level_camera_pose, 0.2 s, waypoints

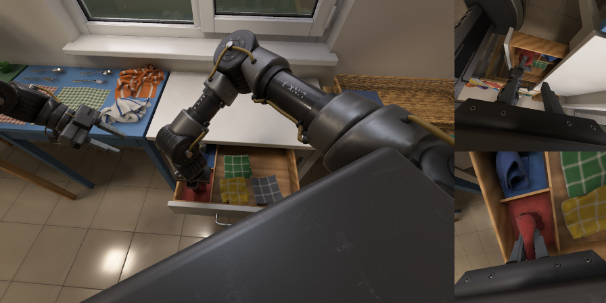R -116 639 280, -7 98 18, 100 8 -5, 16. L -325 446 318, 70 71 -4, 6 0 100, 46. Base. Head -26 57. Camera 1405, 0 84 54, 100 0 0
R471660320493598518600508495016 L419612330570571496506500600046 B500500500 E500500

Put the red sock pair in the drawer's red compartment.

R470661320489598518599512496014
